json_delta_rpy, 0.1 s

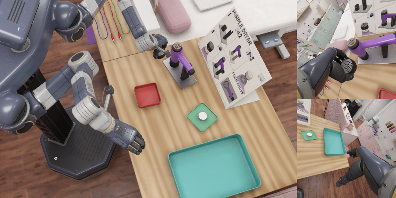R 473 -136 391, 0 0 -100, 100 0 0, 96, tips 15 -12 123, 21 106 124, 4 106 125, -13 107 122, -28 104 102. L 423 392 164, -1 0 -100, -22 -98 0, 52, tips 16 -13 125, 21 -80 125, 4 -80 125, -12 -74 122, -28 -76 109. Base. Camera 643 -412 1450, -13 39 -91, 94 34 1

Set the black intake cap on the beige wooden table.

{"left": {"position": {"x": -7.2, "y": -5.1, "z": -20.4}, "rotation": {"roll": 0.1, "pitch": 0.1, "yaw": -6.2}, "grip": 0.38}}
